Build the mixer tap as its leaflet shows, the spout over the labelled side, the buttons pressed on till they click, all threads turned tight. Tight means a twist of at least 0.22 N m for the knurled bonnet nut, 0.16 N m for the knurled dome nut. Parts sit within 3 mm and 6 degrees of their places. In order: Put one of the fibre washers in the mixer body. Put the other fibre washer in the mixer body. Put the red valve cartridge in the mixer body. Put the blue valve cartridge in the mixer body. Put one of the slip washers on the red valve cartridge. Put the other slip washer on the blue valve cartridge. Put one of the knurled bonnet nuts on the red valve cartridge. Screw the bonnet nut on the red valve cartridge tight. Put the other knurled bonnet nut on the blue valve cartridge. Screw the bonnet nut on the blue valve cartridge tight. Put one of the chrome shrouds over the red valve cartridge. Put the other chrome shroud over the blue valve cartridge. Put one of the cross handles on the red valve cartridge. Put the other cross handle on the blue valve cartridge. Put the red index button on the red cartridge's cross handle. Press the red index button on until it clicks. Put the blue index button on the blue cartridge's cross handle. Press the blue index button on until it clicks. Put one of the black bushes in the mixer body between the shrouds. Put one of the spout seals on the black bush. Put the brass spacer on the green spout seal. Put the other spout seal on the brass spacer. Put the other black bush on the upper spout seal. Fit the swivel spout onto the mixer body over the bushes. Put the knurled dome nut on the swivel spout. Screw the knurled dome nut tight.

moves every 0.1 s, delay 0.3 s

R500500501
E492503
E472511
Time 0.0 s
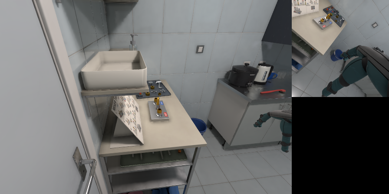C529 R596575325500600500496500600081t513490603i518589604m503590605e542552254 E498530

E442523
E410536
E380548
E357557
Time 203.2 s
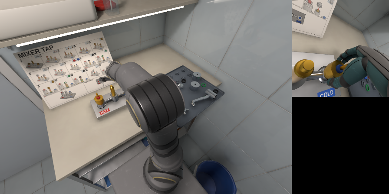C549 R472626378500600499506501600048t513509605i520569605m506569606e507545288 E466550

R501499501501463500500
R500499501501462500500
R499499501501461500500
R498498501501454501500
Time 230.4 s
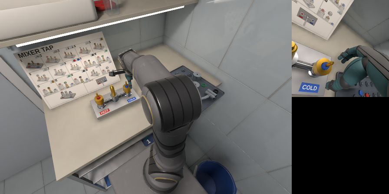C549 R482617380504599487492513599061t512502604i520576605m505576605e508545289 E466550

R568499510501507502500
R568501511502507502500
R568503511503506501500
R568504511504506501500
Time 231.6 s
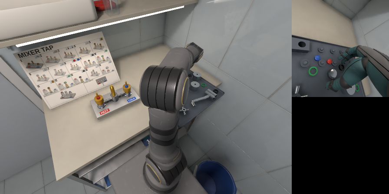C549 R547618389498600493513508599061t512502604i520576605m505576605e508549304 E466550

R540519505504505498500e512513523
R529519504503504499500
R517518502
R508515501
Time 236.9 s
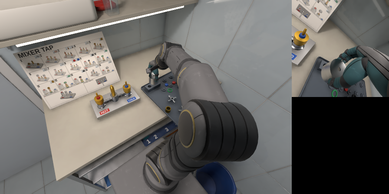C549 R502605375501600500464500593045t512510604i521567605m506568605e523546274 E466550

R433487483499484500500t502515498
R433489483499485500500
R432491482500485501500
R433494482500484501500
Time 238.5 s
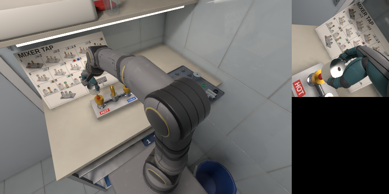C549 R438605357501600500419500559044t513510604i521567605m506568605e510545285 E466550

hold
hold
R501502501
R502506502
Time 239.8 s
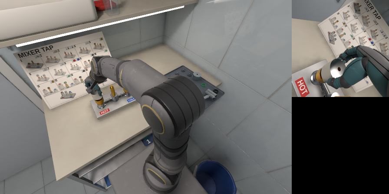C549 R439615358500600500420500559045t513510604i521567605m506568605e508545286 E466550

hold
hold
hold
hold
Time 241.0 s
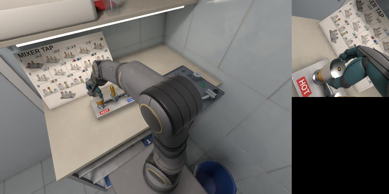C549 R439617357500600500420500559045t513510604i521567605m506568605e508545287 E466550

R500506501
R501506501
R501506500
R501506500
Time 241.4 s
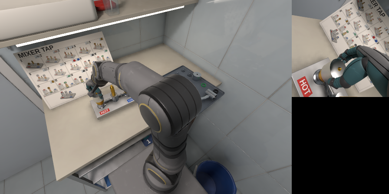C549 R438619357500600500420500559045t513510604i521567605m506568605e507545287 E466550

R500507501
R500507501
R500506501
R500505500
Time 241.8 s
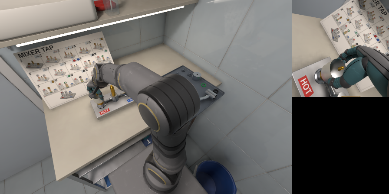C549 R439621357500600500420500559045t513510604i521567605m506568605e507545287 E466550

hold
hold
hold
hold
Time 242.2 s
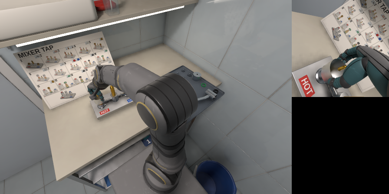C549 R439623357500600500420500559045t513510604i521567605m506568605e506545288 E466550

Rt500508500i499496500m500496500
Rt500501500i500499500m500499500
Rt500499500i500501500m500501500
Rt500499500i500502500m500502500
Rt500498500i500502500m500502500
Rt500498500i500503500m500503500
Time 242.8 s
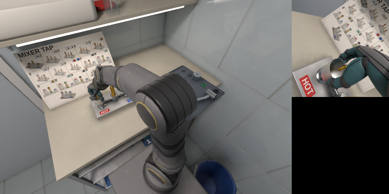C549 R438623357500600500420500559047t513508604i521567605m506568606e506545288 E466550

Rt500494500i500507500m500507500
Rt500495500
hold
Ri499502500
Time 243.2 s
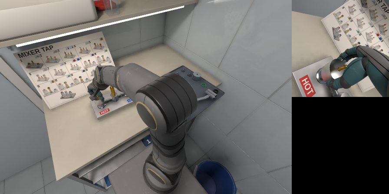C549 R438623357500600500420500559053t513506604i521571605m506572606e506545288 E466550

R501497501
R501491501
R504482502500502500500
R508472504500504500500
R517464508500507500500
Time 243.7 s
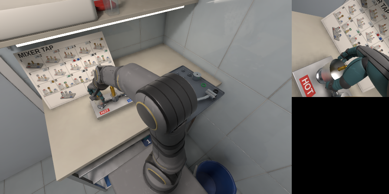C549 R439623357500600500420500559061t512502604i520576605m506576606e506545288 E466550

R530459513500511500500
R544461519500514500500
R555466523500516500500
R562473526500516500500
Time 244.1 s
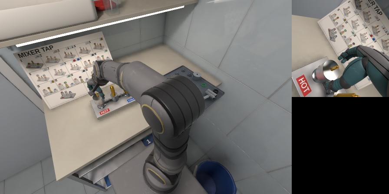C549 R442614359500600500423500563061t512502604i520576605m506576606e511545285 E466550

R565480527500517500500
R567485528500517500500
R567490528500517500500
R568493529500517500500
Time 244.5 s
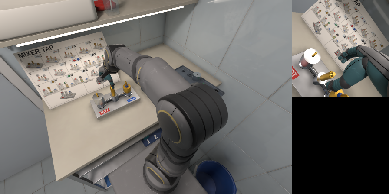C549 R459603366500600500435500576061t512502604i520576605m506576606e517545280 E466550

R568496529500517500500
R568499529500516499500
R568502529500516499500
R568504529500516499500
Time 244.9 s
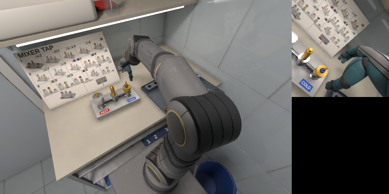C549 R482599375499600500451499587061t512502604i520576605m506576606e519545279 E466550

R568506528500517500500
R567507528500517500500
R567508528500516500500
R567510529500516499500
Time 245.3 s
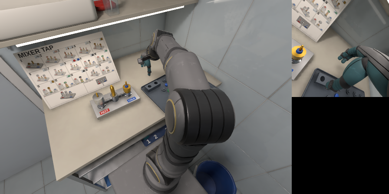C549 R504600384500600500468500595061t513502604i520576605m506576606e517545284 E466550

R567512529501516499500
R567514528501516499500e488512545
R567516528501516499500
R566517527500516499500
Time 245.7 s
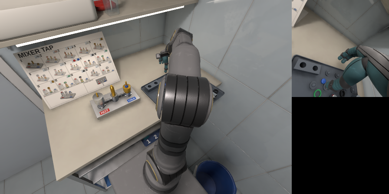C549 R526603393499600500486500599062t513502604i520576605m506576606e512546295 E466550

R565519528500517500500
R565522527500517500500
R564526527501517500500
R560529525501516499500
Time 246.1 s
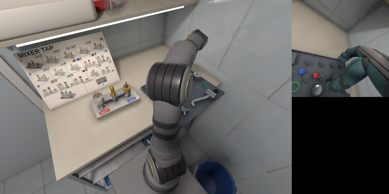C549 R549608402500600500504500600062t513502604i520576605m506576606e511552311 E466550

R554532523501516500500
R545534519501514500500
R534534514501512500500
R521531509501509499500
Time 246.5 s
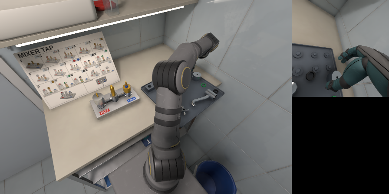C549 R569616410500600500523500597062t513502604i520576605m506576606e518563325 E466550

R511525505
R504518502
R501510501500501500500
hold
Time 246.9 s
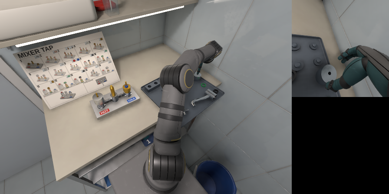C549 R580627415500600500536500593062t513502604i520576605m506576606e523571331 E466550

hold
hold
R498502500
R497505500
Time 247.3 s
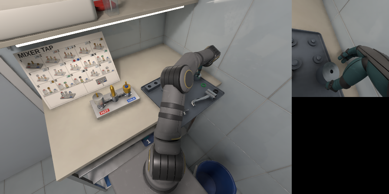C549 R581631415500600500537500593062t513502604i520576605m506576606e523571332 E466550

R497511500
R498515500
R499515500
R500512500
R500507500
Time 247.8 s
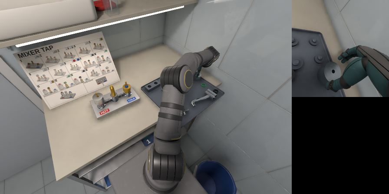C549 R581633415500600500537500593062t513502604i520576605m506576606e523572332 E466550

R500504500
hold
hold
hold
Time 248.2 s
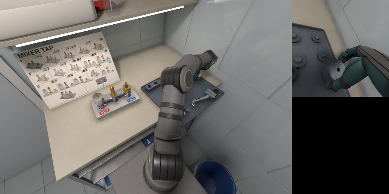C549 R581637415500600500537500593062t513502604i520576605m506576606e523572332 E466550

Rt500503500i500497500m500497500
Rt500506500i500495500m500495500
hold
Rt500505500i500495500m500495500
Rt500505500i500495500m500495500
Rt500505500i500495500m500495500
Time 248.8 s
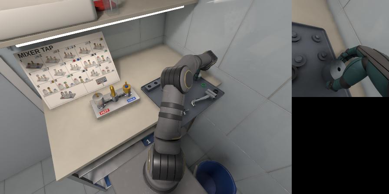C549 R581637415500600500537500593055t513505604i520573605m506573606e523572333 E466550

Rt500499500i500499500m500494500
Rt500502500i500499500m500499499
Rt501508500i500497500m500497499
Rt501515499i500494500m500496499
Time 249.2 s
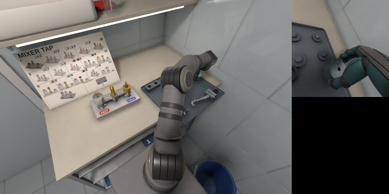C549 R581637415500600500537500593048t513508604i520568605m506568606e523572333 E466550

R499499500t501515498m500494498
R499493500t501515498i499492499m500493498
R499487500m500492498
R495479499500498500500
R489474496500495500500t500514498e492489493
R476470492500492500500
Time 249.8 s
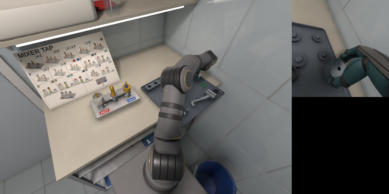C549 R581636415500600500537500593045t513511604i520568606m506568605e523572332 E466550

R463469487500489500500
R451469483500487500500
R443470480499485500500
R438472478499485500500
